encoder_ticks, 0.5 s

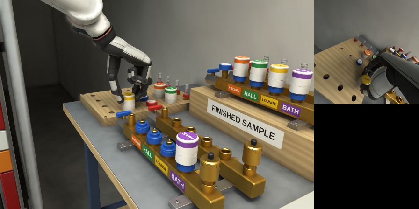R joints 1 1 116 -15 31 2, 625 -5 933, 0 0 -100, 99 -11 0, 31, tips 21 39 176, 34 90 178, 9 91 177, -14 58 84, -31 58 76. Torso joints 403. Base. Camera 153 -672 1202, 62 70 -34, 75 -66 2
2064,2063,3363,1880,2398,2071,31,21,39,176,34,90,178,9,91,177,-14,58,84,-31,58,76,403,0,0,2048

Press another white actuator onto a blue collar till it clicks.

2105,2012,3328,1884,2497,2002,16,24,71,166,31,74,172,8,76,171,-15,61,80,-31,59,73,402,0,0,2048
